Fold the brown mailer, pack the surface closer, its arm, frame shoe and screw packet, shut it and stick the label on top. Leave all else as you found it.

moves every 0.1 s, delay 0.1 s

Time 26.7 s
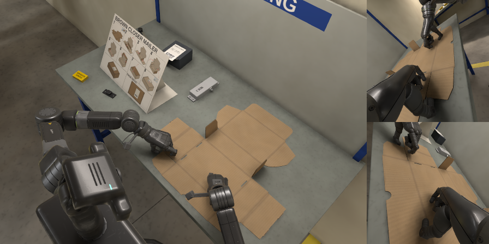C553 R526780370500600501503499600028t516517606i516577607m506544575r490540566l479539559e546758274 L480779412520598495406521528030t514485607i516423607m506456574r490460566l479461559e372730419

L504496497497500493500
Rt502498501i499502502 L504494496496500491500t504495498
L503493496496500489500t504496498
Ri499503502 L503488496495499486500t504496498
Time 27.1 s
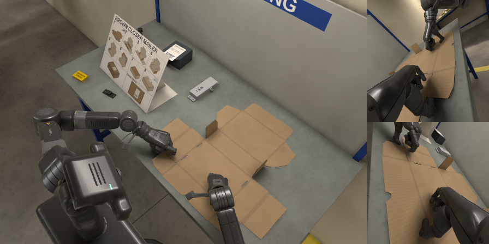C553 R527780370500600501503499600028t515517607i516576607m506544575r490540566l479539559e546758274 L480777412529595491409530528029t516484607i516423607m506456574r490460566l479461559e369728418

Rt503499500 L504484496495499483500
L505480494494499483500
L507480493495499485500e491502493
Rt504499500 L510480490496499487500
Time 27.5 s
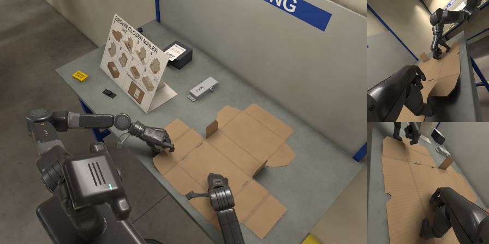C553 R527780370500600501503499600028t515516607i516576608m506544575r490540566l479539559e546758274 L481769411549586485418551525027t516482606i516423607m506456574r490460566l479461559e364727415

Ri499504501 L512482488497499490500
Rt504499500 L518489482498500498500t502501500e508508503
L524495477500500505500e519505511
L527499473502500509500t501505502e527504516
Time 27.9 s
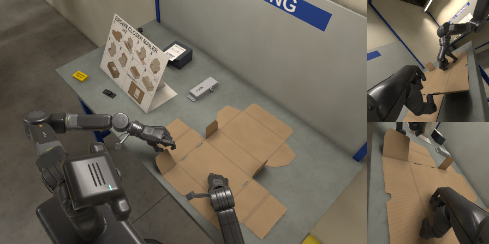C553 R527780370500600501503499600028t515517607i516577607m506544575r490540566l479539559e546758274 L485761406556581483422558524023t517477604i516423607m506456574r490460566l479461559e366727417

Rt505499500 L528504473503500511500t501507503e531512515
L521507482502500509500t501511504
R500509500499500500500 L510498495t499505501
Ri500502502
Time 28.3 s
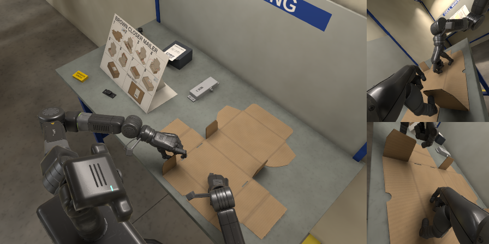C553 R527780370500600501503499600028t517517606i516578607m506544575r490540566l479539559e546758274 L494761398544588486415547526029t518484607i516423607m506456574r490460566l479461559e376731421

Ri500501502
Lt499500500
hold
L502500500
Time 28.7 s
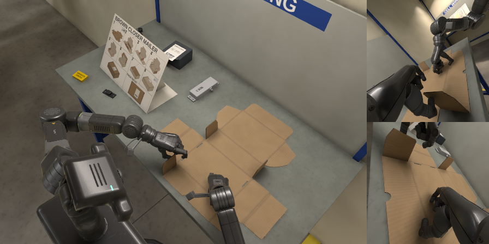C553 R527780370501600501503499600028t517517607i516578607m506544575r490540566l479539559e546758274 L494761398545588486416547526031t517485607i516423607m506456574r490460566l479461559e376731421

Rt502498501 L510503491501500503500t499499499
L521508479502500508500t499498499
Rt502498500 L527516475502500508500
L525523478502499505500
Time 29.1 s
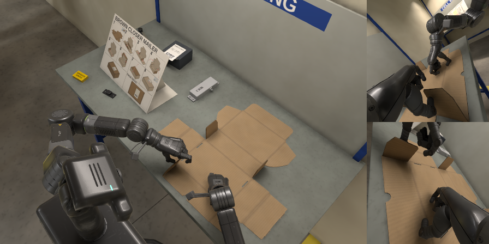C553 R527780370501600501503499600029t517517607i516577608m506544575r490540566l479539559e546758275 L500765391538592488412540527029t515484607i516423607m506456574r490460566l479461559e386739422

R498510499i499501501 L518528483
Rt501499500 L510527489
L505519495500500500500t501500500
hold
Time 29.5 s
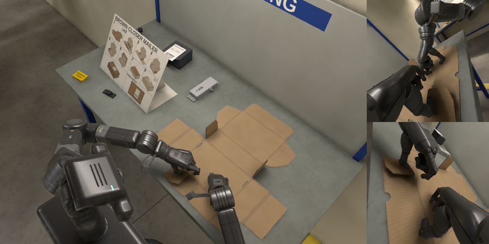C553 R527780370501600501503499600029t517517607i516577607m506544575r490540566l479539559e546758275 L505775386536593489411538526028t515483606i516423607m506456574r490460566l479461559e392747419

L499488501501500503500
R498509499t501499500 L496467503502500507500
R503501503 L495452507502500508500t501500500
R509490509 L495450512503499509500
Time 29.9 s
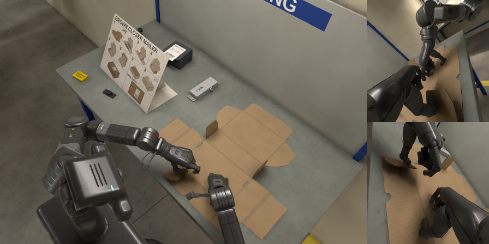C553 R527780370500600500503500600029t517516607i516577608m506544575r490540566l479539559e546758275 L503764387529595491409531527028t516483607i516423607m506456574r490460566l479461559e395742423

R522487517t500499500 L497462523503498510500
R532492523t499500500i500499500 L499477537502496509500
R537499525i500499499 L499489547501495508500t499500500
R537501526t499501500 L496496550501496506500
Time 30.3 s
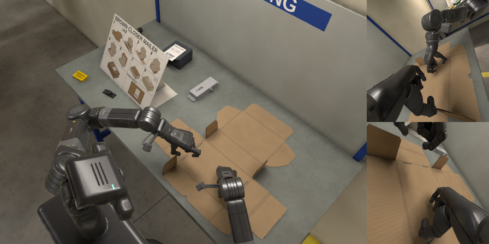C553 R539777379500600499503501600029t517516607i516577608m506544575r490540566l479539559e548754282 L502753401517598495404518523028t517483607i516423607m506456574r490460566l479461559e399734427

R527503518 L491501550502499505500
R512507508 L485505548501502503500
R502510500 L481506546501504502500
R499511498 L480507546501504501500
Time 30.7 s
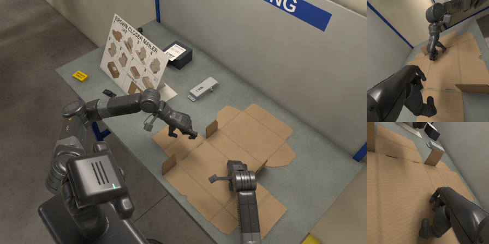C553 R546780384500600500503500600028t516517607i516577607m506544575r490540566l479539559e548753285 L497755422512599496404513525028t516483607i516423607m506456574r490460566l479461559e394730427

R499509498 L480509546501504501500
L481512545501504501500
L482519542501505502500
R500509498t500499500 L484526539501505503500
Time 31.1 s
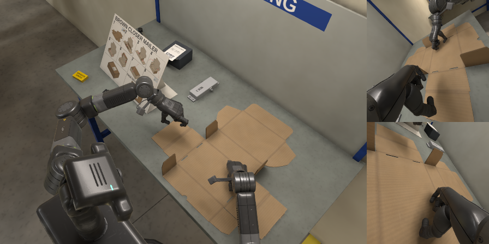C553 R546780384500600501503499600028t516517606i516577607m506544575r490540566l479539559e548753285 L488760441511599497406511531028t516483607i516423607m506456574r490460566l479461559e391730427

L485534533501505503500
Ri500499501 L487539526501504503500
L491531516501503502500
L497514507
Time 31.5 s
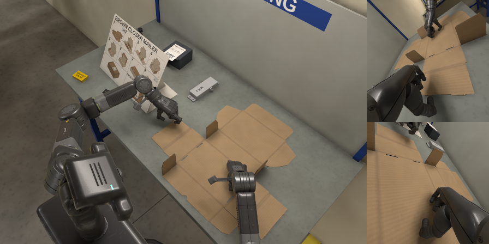C553 R546780384500600501503499600028t516517606i516577607m506544575r490540566l479539559e548753285 L483775452507600497407508537028t516483607i516423607m506456574r490460566l479461559e393734426

hold
hold
hold
Rt500499501
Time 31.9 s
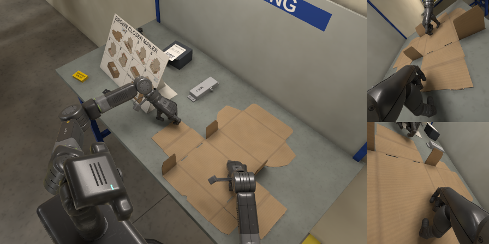C553 R546780384500600501503499600028t516517607i516577607m506544575r490540566l479539559e548753285 L483775452507600497407507537028t516483607i516423607m506456574r490460566l479461559e393734426

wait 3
L503506495e499499500
L506513491500499500500
L507513490
L507508492
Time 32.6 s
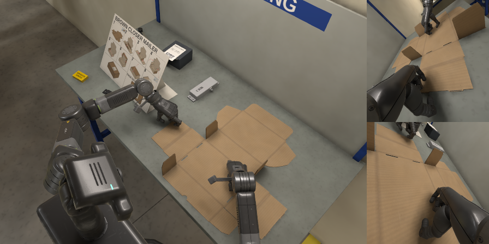C553 R546780384500600501503499600028t516517607i516577607m506544575r490540566l479539559e548753285 L484779450507600497407507536028t516483607i516423607m506456574r490460566l479461559e393735425

L508503492
Rt500498500i500500501 L510501491
L507500493
L505500495499500499500t501499500
